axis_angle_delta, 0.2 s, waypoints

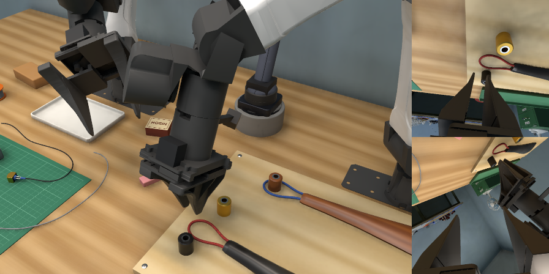R 281 -116 934, 63 67 -38, -58 74 34, 75. L 302 40 856, 39 -3 -92, 8 100 0, 20. Camera 638 273 1290, -67 -42 -61, -53 85 0

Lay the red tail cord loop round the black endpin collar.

right position: 0.0 0.0 0.0
left position: 0.0 -0.3 0.0; rotation: 0.55 0.73 0.40 0.5
